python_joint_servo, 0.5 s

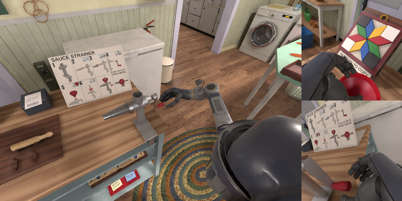R joints 74 42 -49 61 98 -81 -12, 495 -359 76, 3 88 -47, 100 -4 0, 44, tips 15 17 124, 21 76 125, 4 76 125, -12 77 122, -28 79 109. L joints 31 51 3 63 15 -59 40, 681 500 160, 63 -36 -68, -50 -87 0, 44, tips 15 -17 124, 23 -77 126, 6 -76 125, -10 -40 66, -21 -39 60. Torso joints 558. Base. Camera 95 -33 602, 61 -36 -71, -51 -86 0
right.servo_j([1.286, 0.735, -0.850, 1.071, 1.710, -1.422, -0.204])
right.gripper.move(0.044)
right.move_thumb(0.015, 0.017, 0.124)
right.move_index(0.021, 0.076, 0.125)
right.move_middle(0.004, 0.076, 0.125)
right.move_ring(-0.012, 0.077, 0.122)
right.move_little(-0.028, 0.079, 0.109)
left.servo_j([0.547, 0.886, 0.061, 1.093, 0.267, -1.029, 0.699])
left.gripper.move(0.044)
left.move_thumb(0.015, -0.017, 0.124)
left.move_index(0.023, -0.077, 0.126)
left.move_middle(0.006, -0.076, 0.125)
left.move_ring(-0.010, -0.040, 0.066)
left.move_little(-0.021, -0.039, 0.060)
torso.move(0.558)
base.move(0.000, 0.000, 0.000)

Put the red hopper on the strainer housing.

right.servo_j([1.274, 0.779, -0.826, 1.007, 1.728, -1.453, -0.228])
right.move_index(0.021, 0.077, 0.125)
right.move_middle(0.004, 0.077, 0.125)
